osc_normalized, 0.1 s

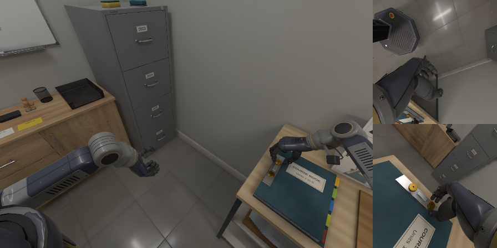R 561 -308 55, 0 0 -100, 34 94 0, 25, tips 15 27 124, 24 67 125, 6 67 125, -10 40 66, -22 39 59. L 446 217 102, 84 -34 -43, 43 -9 90, 47, tips 15 -16 124, 21 -78 125, 4 -78 125, -13 -78 122, -28 -80 109. Base. Camera 116 16 596, 73 14 -66, 19 -98 0

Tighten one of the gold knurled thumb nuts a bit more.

[0.002, -0.003, -0.018, 0.000, 0.000, 0.000, 0.48, 0.000, 0.000, 0.000, 0.000, 0.000, 0.000, 0.000, 0.000, 0.000, 0.000, 0.000, 0.000, 0.000, 0.000, 0.000, 0.000, 0.000, 0.000, 0.000, 0.000, 0.000, 0.02, 0.000, 0.000, 0.000, 0.000, 0.000, 0.000, 0.000, 0.000, 0.000, 0.000, 0.000, 0.000, 0.000, 0.000, 0.000, 0.000, 0.000, 0.000]
